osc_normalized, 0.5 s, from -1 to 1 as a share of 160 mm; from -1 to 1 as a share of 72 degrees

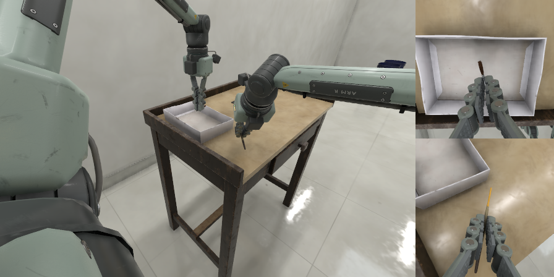R 532 333 55, 38 42 -82, 73 -69 -2, 4. L 538 527 79, 0 0 -100, 18 -98 0, 3. Camera 130 64 347, 58 60 -55, 72 -70 0

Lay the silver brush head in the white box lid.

[0.068, 0.077, -0.166, 0.000, 0.000, 0.000, 0.99, 0.001, -0.001, -0.273, 0.005, -0.003, 0.007, 1.00]
